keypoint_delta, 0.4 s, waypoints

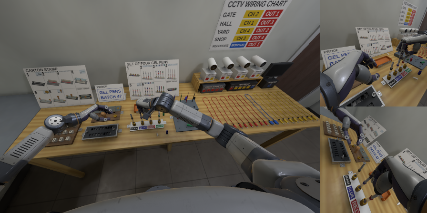R -119 507 402, -28 96 11, -75 -28 60, 0, tips 21 44 80, 17 47 124, 6 43 75, -10 40 66, -22 38 60. L -297 500 372, 72 68 12, -14 30 -94, 24, tips 15 -27 124, 21 -66 126, 4 -66 126, -12 -67 122, -27 -69 109. Base. Head -7 49. Camera 654, 0 75 66, 100 0 0

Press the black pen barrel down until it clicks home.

R448478494500500500500500500t501501500i500501501m500500500r500500500l500500500 L501498501497504494499502503t500500500i500500500m500500500r500500500l500500500 B500499500
